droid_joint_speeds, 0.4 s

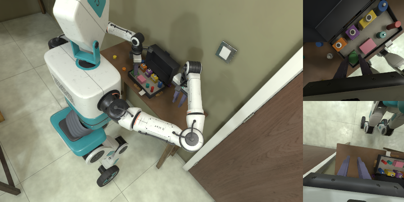R joints 111 71 -87 115 -73 108 -131, 368 -334 197, 0 0 -100, 4 100 0, 30. L joints 85 26 -84 101 86 -95 -141, 434 72 62, 1 -1 -100, -59 -81 0, 39. Torso joints 291. Base. Camera -204 -559 980, 48 33 -81, 71 -69 14

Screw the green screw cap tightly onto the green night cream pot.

[0.00, 0.00, 0.00, 0.00, 0.00, 0.00, 0.00, 0.77, 0.01, 0.00, 0.01, 0.00, 0.00, -0.01, 0.04, 0.61, 0.000, 0.000, 0.000, 0.000]
